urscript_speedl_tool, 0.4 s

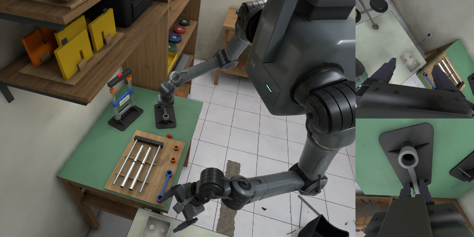R -29 1002 1046, -5 94 34, -99 0 -13, 26. L 17 775 300, -53 84 -9, -45 -19 87, 94. Base. Camera 1088, 4 73 69, 100 -5 0

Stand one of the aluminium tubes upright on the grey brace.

speedl(in_tool([0.087, 0.038, -0.143, 0.00, 0.32, 0.19]), a=5) # right
rq_move(185) # right
speedl(in_tool([0.000, 0.000, 0.000, 0.00, 0.00, 0.00]), a=5) # left
rq_move(0) # left
set_base([0.000, 0.000, 0.000])
